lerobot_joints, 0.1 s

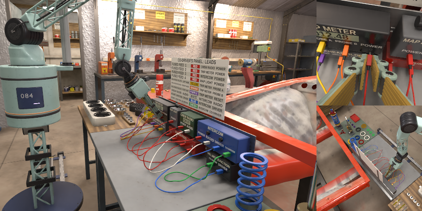R joints -50 59 127 -35 -43 -5, 398 649 146, 0 62 -79, 100 -1 0, 11. Torso joints 318. Camera 1513 123 483, -88 42 -23, 42 91 1
{"j1.pos": -50.2, "j2.pos": 58.6, "j3.pos": 127.3, "j4.pos": -35.3, "j5.pos": -42.7, "j6.pos": -5.4, "grip.pos": 6, "t1.pos": 317.7}

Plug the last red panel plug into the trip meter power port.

{"j1.pos": -50.8, "j2.pos": 58.6, "j3.pos": 126.5, "j4.pos": -35.2, "j5.pos": -42.1, "j6.pos": -4.7, "grip.pos": 0, "t1.pos": 317.7}
